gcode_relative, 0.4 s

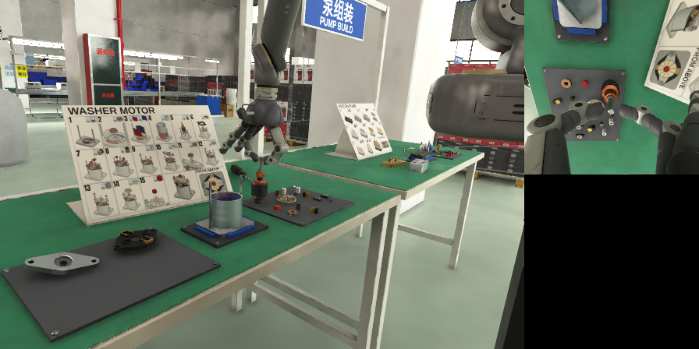R 562 -208 122, 4 -1 -100, 94 -33 4, 22, tips 0 -24 158, 30 125 156, 0 22 160, -30 125 157. Base. Camera 184 688 328, 37 -90 -24, -92 -39 5

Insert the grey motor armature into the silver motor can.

G91 G1 X0.2 Y0.6 Z-16.4 A0.0 B0.0 C0.0 S22.7
